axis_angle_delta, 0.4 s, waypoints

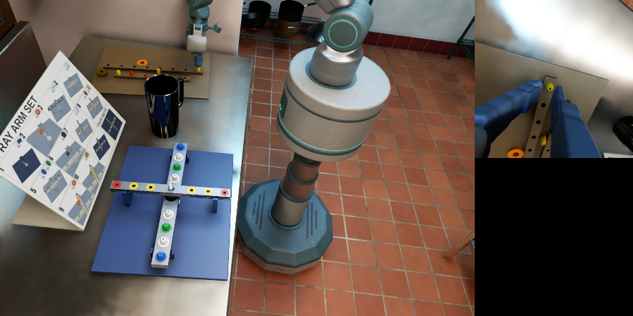R 512 -125 958, -3 16 -99, -17 97 16, 22. Base. Camera 266 1017 1777, 2 -65 -76, -98 -15 10

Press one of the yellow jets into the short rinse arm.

position: 0.0 0.3 -2.7; rotation: 0.31 0.93 0.22 0.1
